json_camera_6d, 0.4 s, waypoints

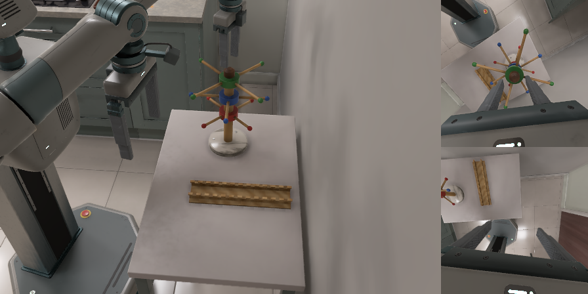R -169 -33 902, 0 72 69, -30 66 -69, 128. L 28 -279 1325, 0 72 69, 45 -61 65, 61. Base. Camera 1082, 0 -72 -69
{"right": {"position": [-0.169, -0.033, 0.902], "rotation": [0.955, 0.207, -0.214, -0.298, 0.659, -0.691], "gripper": 0.128}, "left": {"position": [0.028, -0.279, 1.325], "rotation": [-0.891, -0.314, 0.327, 0.454, -0.615, 0.645], "gripper": 0.061}, "base": [0.000, 0.000, 0.000]}

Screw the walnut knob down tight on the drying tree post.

{"right": {"position": [-0.169, -0.033, 0.902], "rotation": [0.955, 0.206, -0.215, -0.298, 0.660, -0.690], "gripper": 0.128}, "left": {"position": [0.028, -0.306, 1.298], "rotation": [-0.892, -0.313, 0.327, 0.453, -0.617, 0.644], "gripper": 0.061}, "base": [0.000, 0.000, 0.000]}
